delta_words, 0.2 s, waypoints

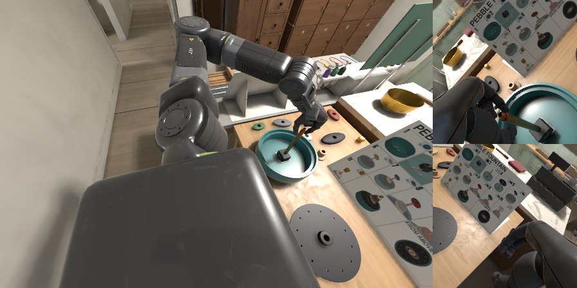R 426 302 -266, -8 99 12, 82 0 57, 30, tips 15 24 124, 24 69 125, 6 70 125, -10 40 66, -22 40 60. L 305 404 323, -1 100 0, -100 -1 3, 11, tips 15 -28 124, 15 -66 125, 6 -43 74, -10 -40 66, -21 -39 60. Base. Head 75 56. Camera 605, 0 83 55, 100 0 0

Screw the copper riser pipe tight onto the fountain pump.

R right 0t500499500i500500500r500500500l500500500 L right 1 up 1 ccw 24 open 1t500500500i500500500m500500499r500500499l500500500 B500500500
